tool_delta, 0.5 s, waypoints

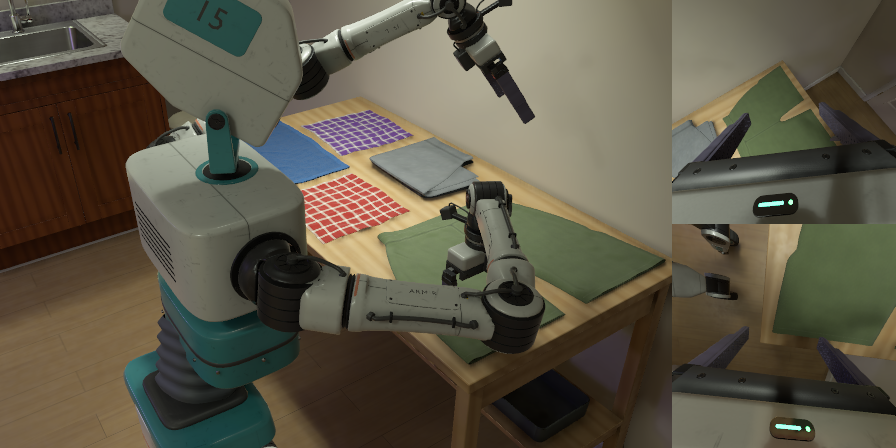R 252 863 1053, 0 100 0, 84 0 54, 128. L 340 518 1284, 57 82 9, 15 0 -99, 128. Base. Camera 1771, -1 53 85, 100 2 0

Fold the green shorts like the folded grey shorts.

R501500503500500500489 L463475519507496478490 B500500500
